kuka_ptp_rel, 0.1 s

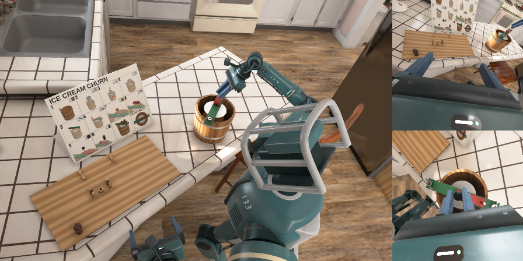R joints 103 124 -79 115 -71 85 -30, 266 -520 255, 49 21 -85, 39 -92 0, 21. L joints 21 44 13 141 -87 84 1, 357 166 298, 44 -77 -45, -84 -53 9, 110. Torso joints 389. Base. Camera 283 521 1150, 3 -66 -75, -97 -21 15

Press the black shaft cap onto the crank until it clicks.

R: PTP_REL {A1 -0.14, A2 0.17, A3 -0.85, A4 0.09, A5 -0.27, A6 -0.86, A7 -0.35}
R: GRIP(0.0)
